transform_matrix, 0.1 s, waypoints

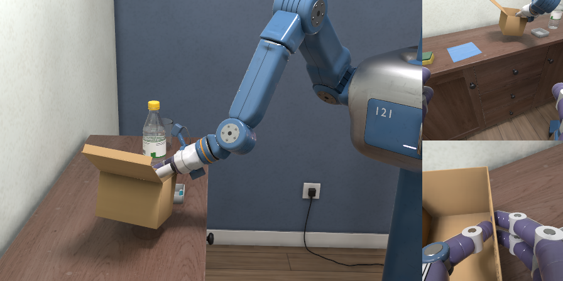R 638 -360 907, 49 -71 -51, -86 -47 -17, 0, tips 0 -7 144, 12 7 146, -12 7 146. L 543 253 1020, 39 -85 -34, -92 -38 -10, 126, tips 0 75 145, 12 -74 147, -12 -74 147. Camera 1271 472 1379, -67 -66 -34, -71 70 3
right matrix: 0.122 -0.863 0.490 0.638 -0.526 -0.475 -0.706 -0.360 0.842 -0.171 -0.512 0.907; gripper: 0.000; thumb: 0.000 -0.007 0.144; index: 0.012 0.007 0.146; middle: -0.012 0.007 0.146
left matrix: 0.044 -0.919 0.393 0.543 -0.356 -0.382 -0.853 0.253 0.934 -0.103 -0.344 1.020; gripper: 0.126; thumb: 0.000 0.075 0.145; index: 0.012 -0.074 0.147; middle: -0.012 -0.074 0.147

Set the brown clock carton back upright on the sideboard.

right matrix: 0.326 -0.786 0.525 0.633 -0.459 -0.617 -0.639 -0.349 0.826 -0.032 -0.562 0.893; thumb: 0.000 0.018 0.128; index: 0.012 -0.013 0.135; middle: -0.012 -0.015 0.134
left matrix: 0.043 -0.917 0.396 0.543 -0.357 -0.384 -0.852 0.252 0.933 -0.104 -0.344 1.020
